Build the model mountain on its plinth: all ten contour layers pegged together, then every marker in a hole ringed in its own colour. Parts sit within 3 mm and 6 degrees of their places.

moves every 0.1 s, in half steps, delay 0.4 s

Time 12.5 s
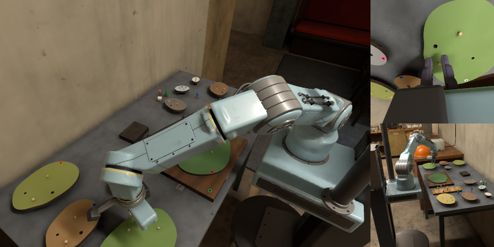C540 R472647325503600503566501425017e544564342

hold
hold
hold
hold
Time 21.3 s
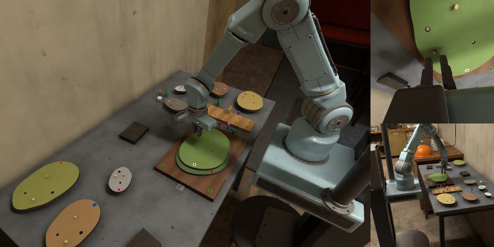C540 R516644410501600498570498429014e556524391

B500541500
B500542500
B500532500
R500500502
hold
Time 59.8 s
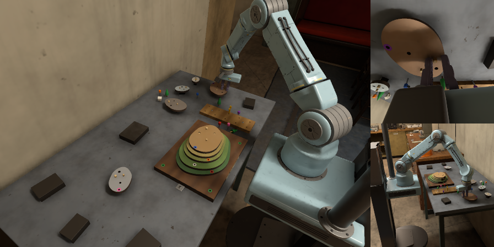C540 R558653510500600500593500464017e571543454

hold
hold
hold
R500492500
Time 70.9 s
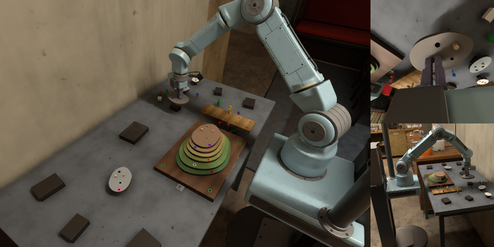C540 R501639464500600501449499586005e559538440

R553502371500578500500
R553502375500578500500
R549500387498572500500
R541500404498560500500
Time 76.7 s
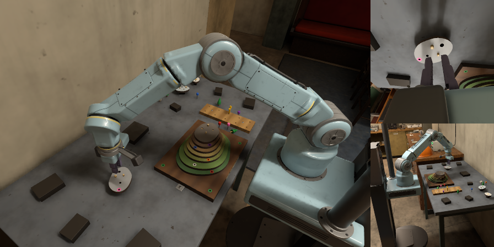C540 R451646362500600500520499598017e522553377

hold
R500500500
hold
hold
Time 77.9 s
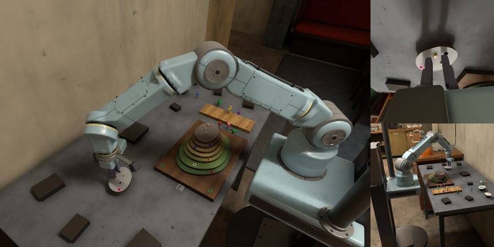C540 R449650362500600500520500598017e519558376

hold
R500500500500500500500
hold
R500500500
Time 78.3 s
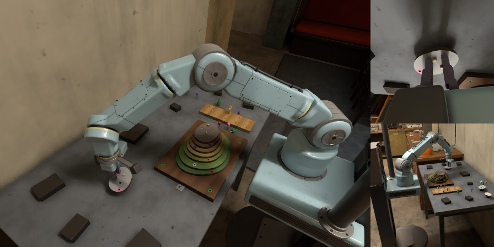C540 R450653362500600500520499598017e518559377

R500500498500500500483
hold
R500500500
hold
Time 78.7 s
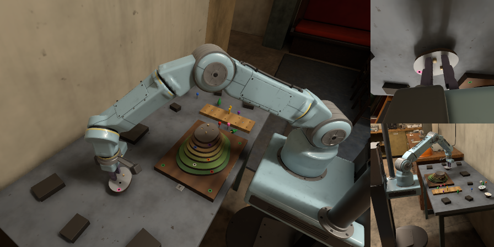C540 R450654363500600501519499598017e518559376

hold
hold
R500494500
R500482500
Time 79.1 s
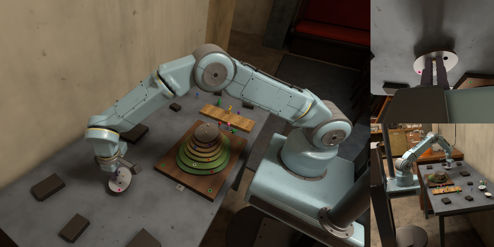C540 R450653362500600501519499598007e518559376

R504458502
R511438507500502500500
R530422520500506500500e536434520
R548420534500510500500
R571434548500514500500
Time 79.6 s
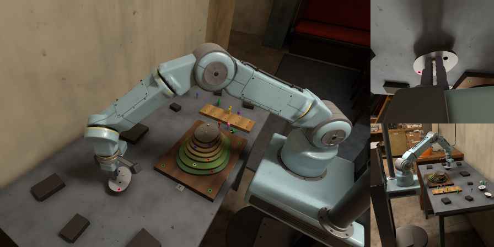C540 R450652362500600501519499598007e519558376

R588456558500518498500
R597478566500520498500
R601494568500520498500
R605500568500522500500
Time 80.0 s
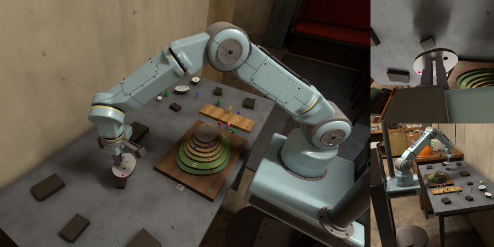C540 R456636367499600501523499597007e527545380

R605500570500522500500
R603500570500522498500
R601500568500522498500
R601500568500520500500
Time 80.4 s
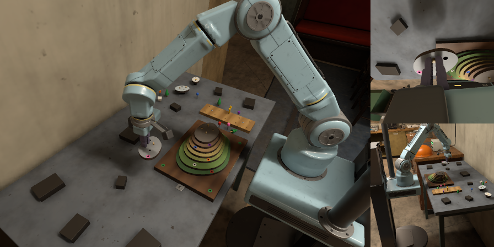C540 R476630380500600501537499593007e541528387

R599500566500520500500
R590500561500518498500
R577500551500516498500
R554504536500512500500
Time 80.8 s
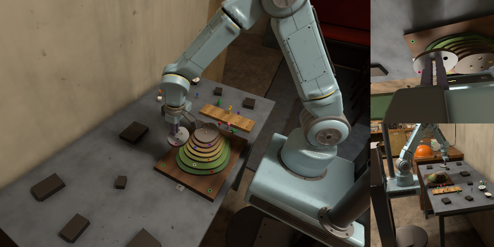C540 R499630396500600501553500585007e555518393

R534506522500506500500
R515510512
R506512505
hold
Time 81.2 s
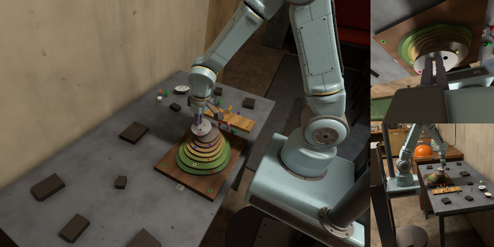C540 R519630409500600501564500577007e566512397

R500502500500502500500
hold
hold
hold
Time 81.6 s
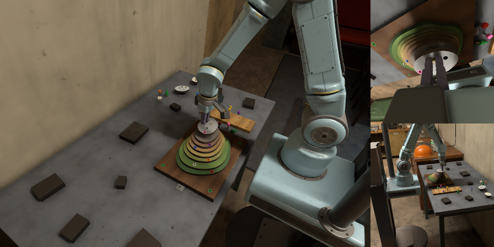C540 R523632412500600501566500575007e567512399

R500502500
R500502500498502498500
R500504498496506496500
R500506498496508496500
R498504500498506498500
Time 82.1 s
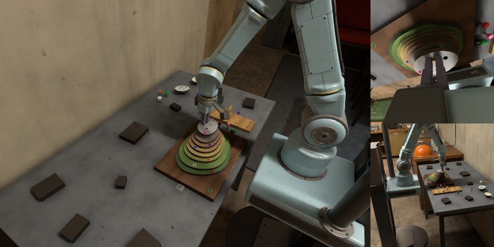C540 R523632412500600501567500575007e567512399

R498502500498504500500
R500504500
R500506500
R500508500
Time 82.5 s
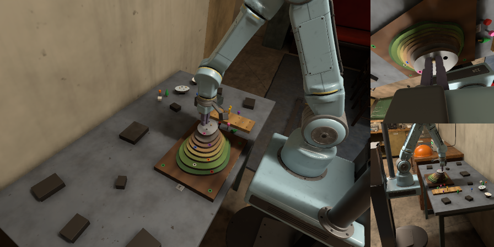C540 R524633412502600499569500572007e565513400

R500508500
R500508500
R500506500
R500504498
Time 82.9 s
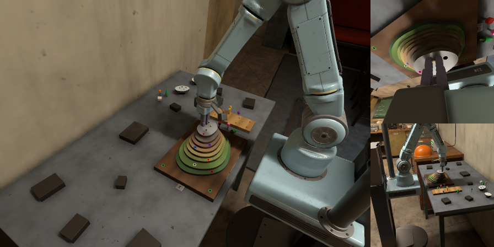C540 R523634412502600498571500571007e565514400

R500504500
hold
hold
R500502500500500500510
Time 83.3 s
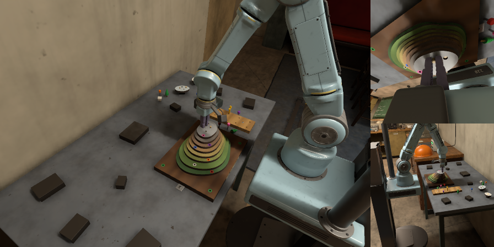C540 R523636412502600498571500571007e563514401

R500502500500500500507
R500502500
hold
hold
hold
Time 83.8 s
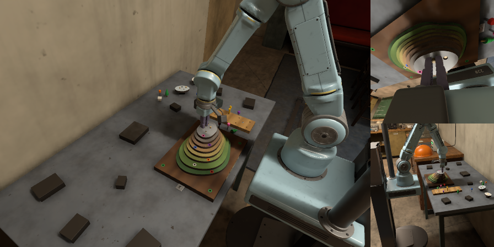C540 R523636412502600498571500571008e563514401

hold
R498492498
R498482496500500500503
R500476498
R500476504
R496484518
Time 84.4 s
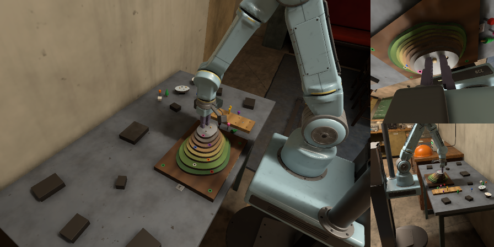C540 R523636412502600498571500571014e563514401

R494494536
R489500561500502500500
R484502587500504500500
R481502609500504500500
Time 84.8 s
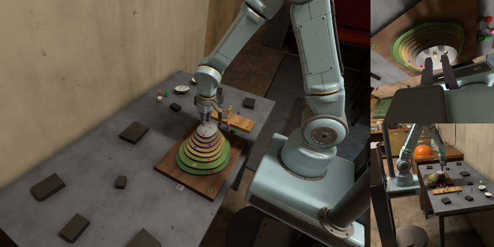C540 R523631411502600498571500571017e567512399

R480500621502504500500
R478500624502504500500
R478500624502504500500
R477500628502504502500
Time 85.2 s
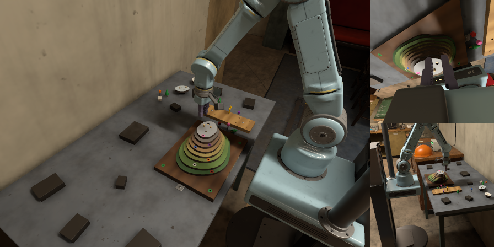C540 R521631424502600498572500570017e566514405

R477500626502504502500
R477502626502504500500e490550571
R478506624502504500500e490556571
R479518626502504502500e484568573
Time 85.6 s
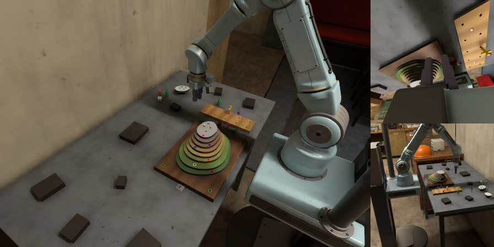C540 R516631452502600499574499568017e563521419

R478532620502504502500
R481550609
R483562595500504502500
R488560567
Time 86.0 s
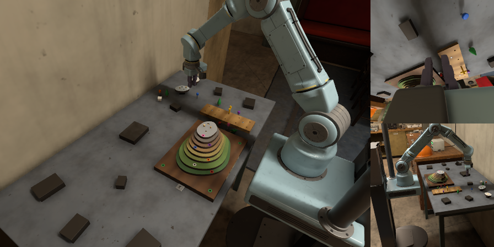C540 R512631480502600500576499565017e560532434

R491550541502502500500
R496532520
R497518506
hold
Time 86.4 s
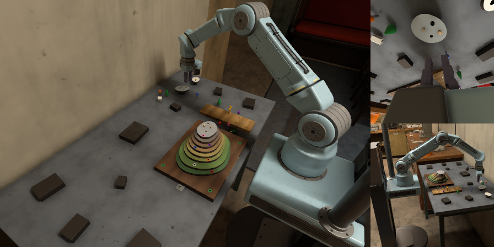C540 R508641504501600500577499564017e555551449

hold
hold
hold
hold
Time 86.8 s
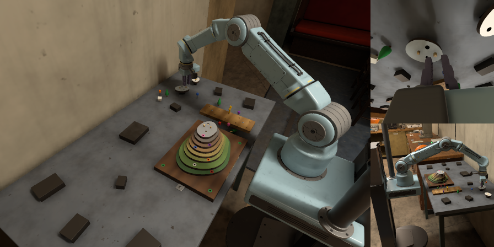C540 R507649510501600500578499563017e553560454

R500502500
R500504500
R502508500
R502514500
R502516500
R500514500
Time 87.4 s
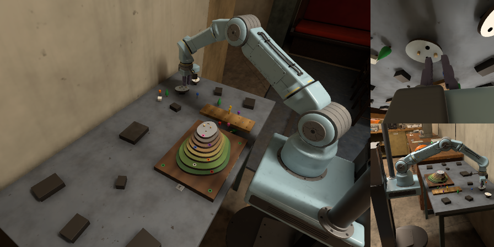C540 R507650509501600500578499563017e553560454

R500510500
R500506500
hold
hold
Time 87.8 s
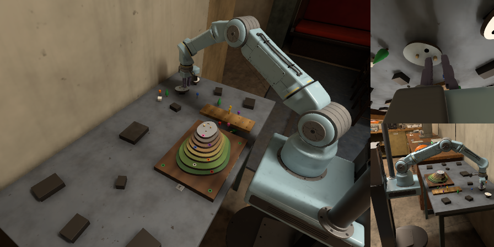C540 R508652510501600500578499563017e553561454

R500500500500500502483
hold
hold
R500500500
hold
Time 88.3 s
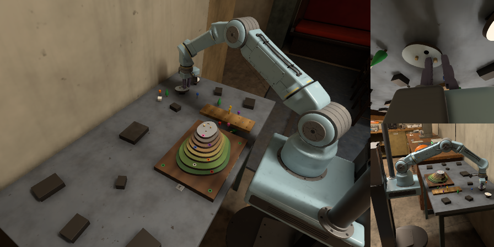C540 R508653509501600500578499563017e553562454

hold
R500494500
R500484500
R500460496
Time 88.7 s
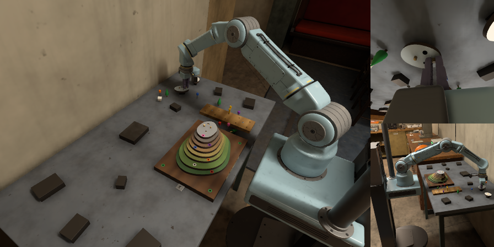C540 R508653510500600500578500563007e553561455

R501438488500498500500
R505418470500492500500
R512412449500486500500
R519424422500480500500
R523446402500476498500
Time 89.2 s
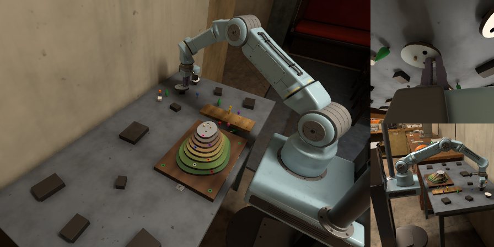C540 R508649509500600500578500563007e554559453

R525470390500472498500
R525488384498470500500
R527498386498470500500
R527500386500470500500
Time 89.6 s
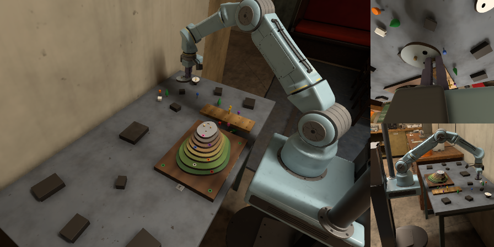C540 R510632498500600501571500570007e559542444

R527500384500472500500
R527500384498472500500
R527500384498470498500
R527500386500470498500
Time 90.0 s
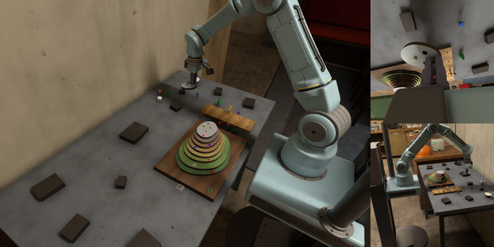C540 R516628474500600501554500584007e566526431

R527500384500470500500
R527500388498472500500
R526500400498474500500
R520502416500478500500
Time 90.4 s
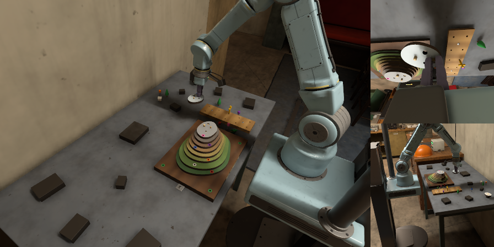C540 R521627448500600500535500594007e571517419

R515504437500484500500
R508506463500490500500
R504510482
R501512494
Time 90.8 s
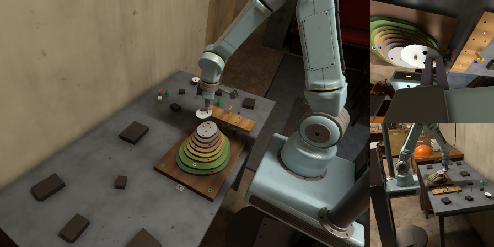C540 R527627424500600500514500599007e575511408

R500508500
hold
R500500500
hold
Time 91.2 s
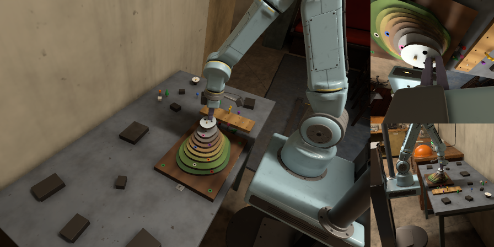C540 R529629414500600500505500600007e575510403

hold
R500502500
R500504500
R498506502
R498506502498498500500
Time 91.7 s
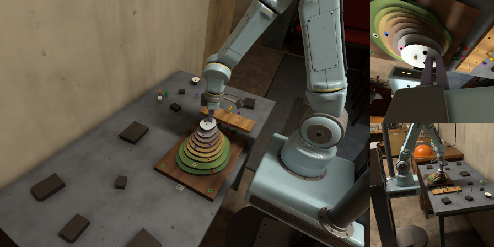C540 R529630414500600500505500600007e574510404

R500506500
R500506500
R500508500
R500510500
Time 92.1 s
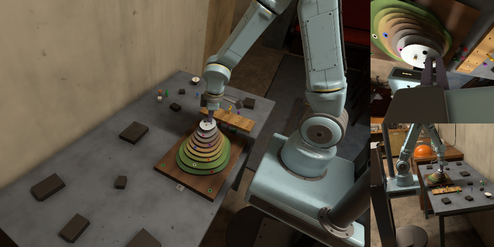C540 R529631415500600500505500600007e573511404

R500508498
R500506498
R500504500
hold
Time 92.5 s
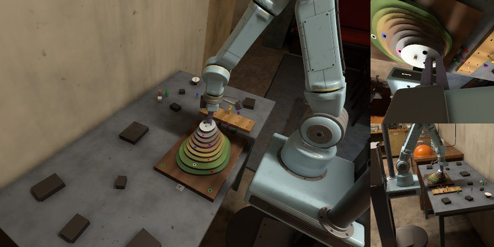C540 R529633415500600499504501600007e572512405

R500504500
hold
hold
R500502500500500500510
R500502500500500500507
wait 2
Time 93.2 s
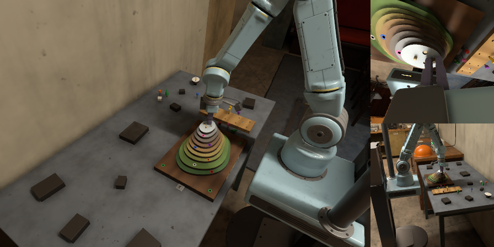C540 R529634414500600500504500600007e571512406

R500500500
hold
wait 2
R500492498500500500540
R500482496500500500540
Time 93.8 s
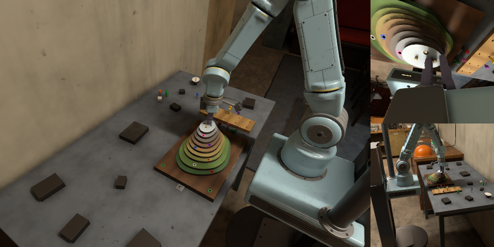C540 R529634414500600500504500600014e571512406

R502476498500500500540
R502476504500500500540
R498484516500502500533
R496494534
R495502562500502498500
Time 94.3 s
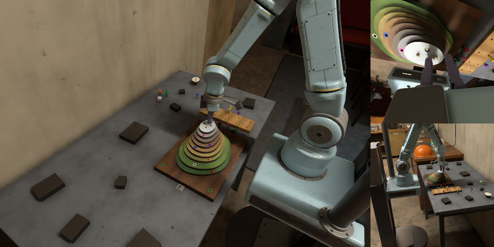C540 R529631414500600500504500600030e572511405

R494502588500504498500
R491500610500504500500
R490500622500504500500
R489502628500504500500
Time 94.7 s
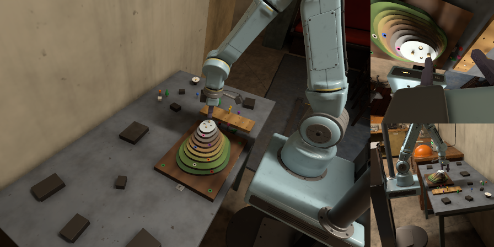C540 R529628419500600500505500600069e575510405

R489502628500506500500
R490500626e500536568
R490500626502504500500e498540568
R489500628502506500500
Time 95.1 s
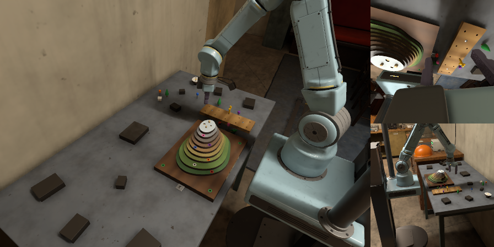C540 R527628444501600500508500600069e574514416

R489502628500506500500
R490508626500504500500
R489516628502504500500
R490532626502506500500
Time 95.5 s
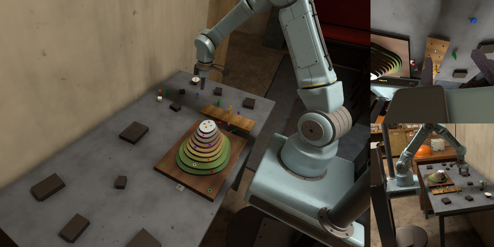C540 R525629472501600500512500599069e574522432

R488552623500506500500
R489566611500504502500
R493574598502504502500
R494566568
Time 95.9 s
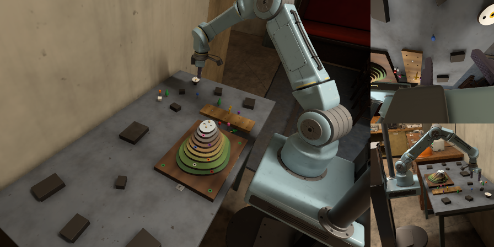C540 R523631500501600500515500599069e571535447

R493552540502502500500
R496530520
R497516508
hold
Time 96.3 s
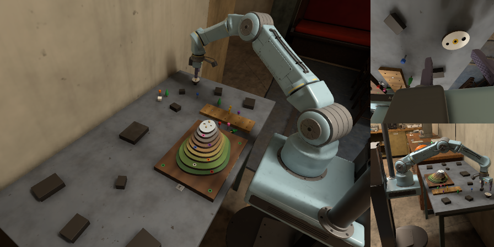C540 R522646523501600500519500598069e566559462

hold
hold
hold
hold
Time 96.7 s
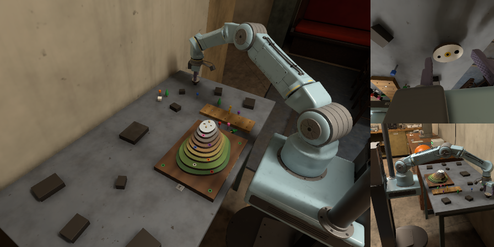C540 R521652527501600500519500598069e565568465

R500502498
R500504498
R500508500
R502512500
R502514500
R500514502
R500510502
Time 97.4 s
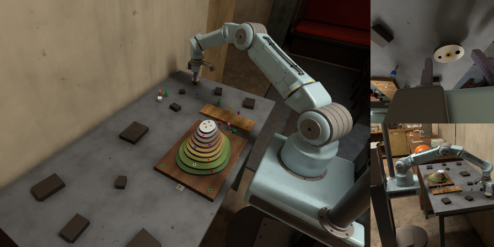C540 R521652527501600500519499598069e565568465

R500506500
hold
hold
hold
